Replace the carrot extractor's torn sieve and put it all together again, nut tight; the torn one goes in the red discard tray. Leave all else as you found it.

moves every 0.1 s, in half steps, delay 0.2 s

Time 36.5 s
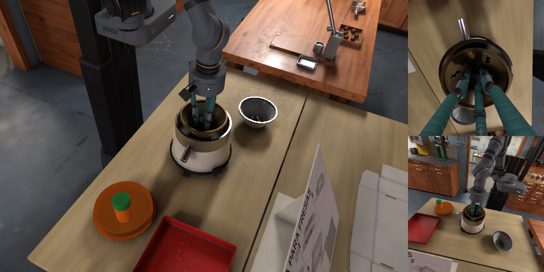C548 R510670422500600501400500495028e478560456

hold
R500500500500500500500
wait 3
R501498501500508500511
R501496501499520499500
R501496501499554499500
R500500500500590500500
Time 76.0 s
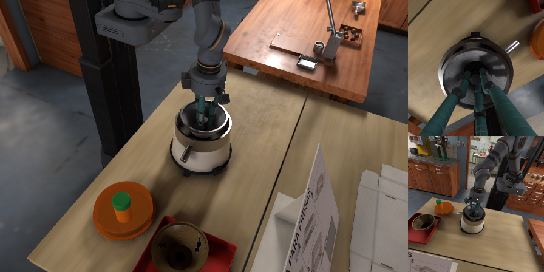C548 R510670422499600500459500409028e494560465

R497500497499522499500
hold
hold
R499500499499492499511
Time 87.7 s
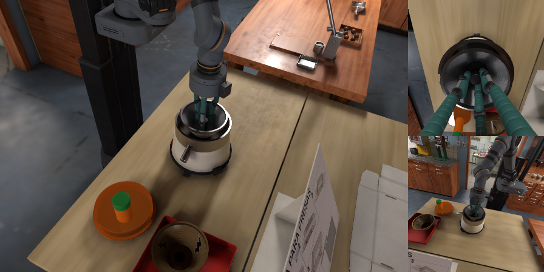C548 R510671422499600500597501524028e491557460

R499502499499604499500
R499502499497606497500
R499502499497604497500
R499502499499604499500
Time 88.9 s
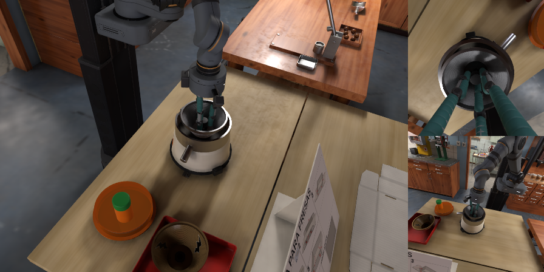C548 R510671422500600500445500417028e494560465

R497500497499560501500
R497500497499520501500
hold
hold
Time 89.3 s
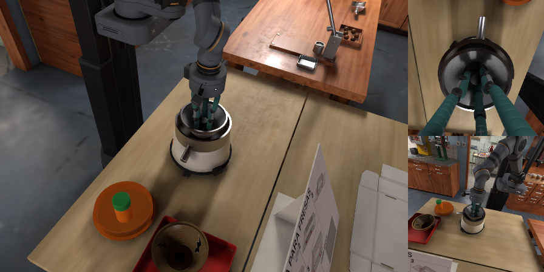C548 R510671422500600500409500460028e495562466

R499500499500500500500
hold
hold
hold
R500500500500500500500
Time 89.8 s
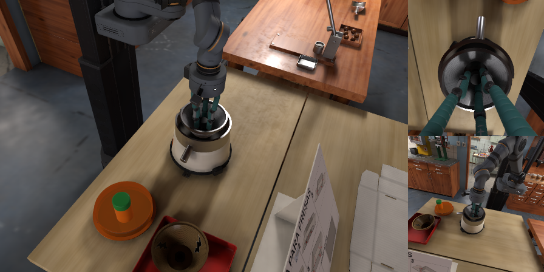C548 R510671422500600500408500461028e495562466

hold
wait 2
R499500499500492500511
R499500499499478501500
R499500499499442501500
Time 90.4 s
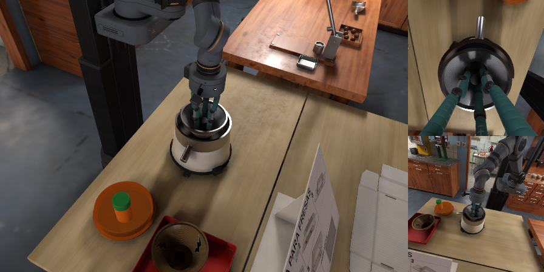C548 R510671422500600500408500460028e495562466

R500500500500408500500
R500500500500394500500
R500500500501390501500
R500500500501390501500
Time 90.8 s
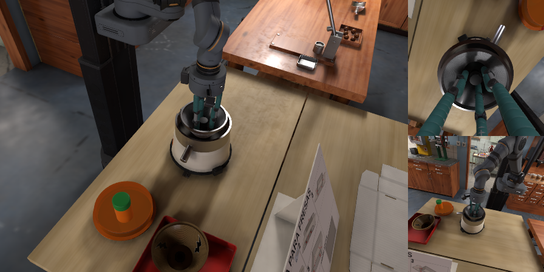C548 R510671421500600500440499420039e495561466

R500502500500392500500
R500502500500392500500
R500498500500392500500
R500500500500392500500
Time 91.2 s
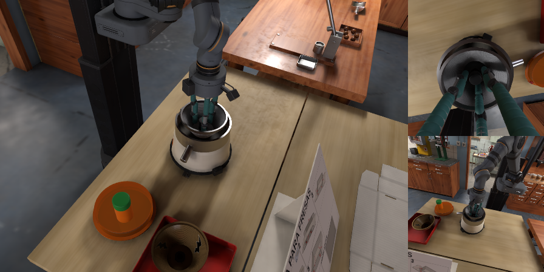C548 R510671422500600500509500400039e494560464

R500500500500392500500
R500500500500390503500
R500500500500390503500
R500500500501392501500
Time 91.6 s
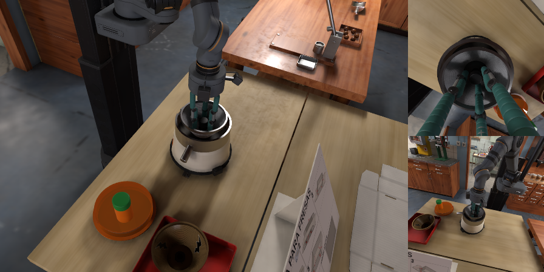C548 R510671422500600500579500439039e492558463

R500500500500392500500
R500500500500392500500
R500500500501392501500
R500500500501390501500
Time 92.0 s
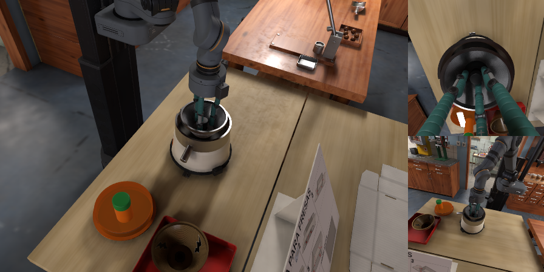C548 R510671421500600499596501528039e491557461

R500500500501392501500
R500500500501392501500
R500500500500390500500
R500500500500392500500
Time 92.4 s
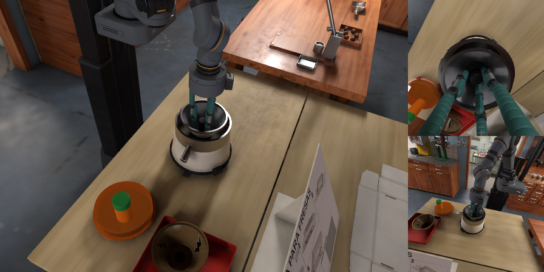C548 R510671421499600500543501590039e489557460

R500500500501392501500
R501500499501392501500
R500500500500392500500
R500500500500390500500
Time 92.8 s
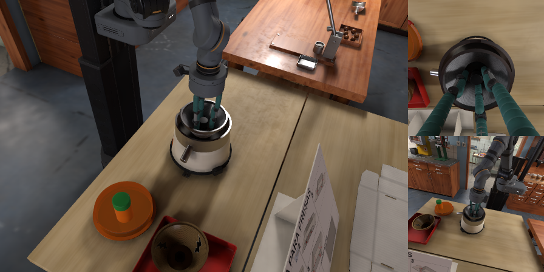C548 R510671421499600500462500593039e488557458

R500500500499400501461
R500500500500444500500
R501500501500498500500
R500500500500552500500
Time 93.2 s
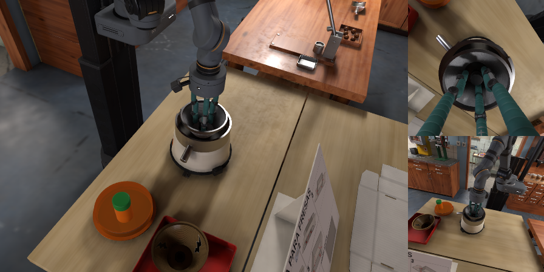C548 R510671421500600500409500542039e486557457

R500500500500590500500
R500500500501606499500
R500502500500610497500
R499502499499610499500
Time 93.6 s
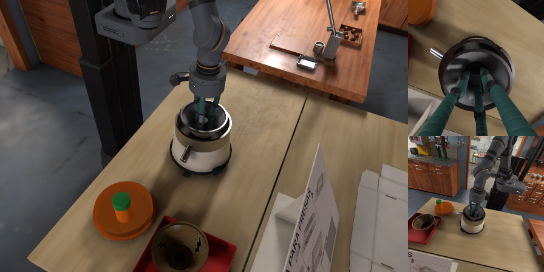C548 R510671422500600500437500578030e487557458

R499500499500608500500
R499500499500610500500
R499500499500610500500
R499500499501608499500
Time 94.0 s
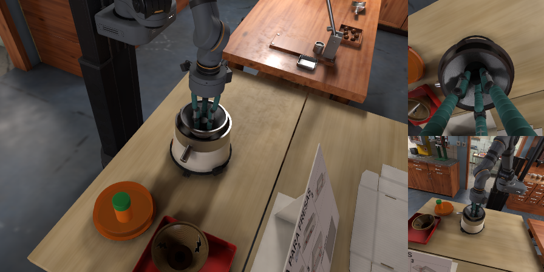C548 R510671422500600500516500599028e488557459

R499500499499610499500
R499500499499610499500
R499500499500608497500
R499500499499608499500
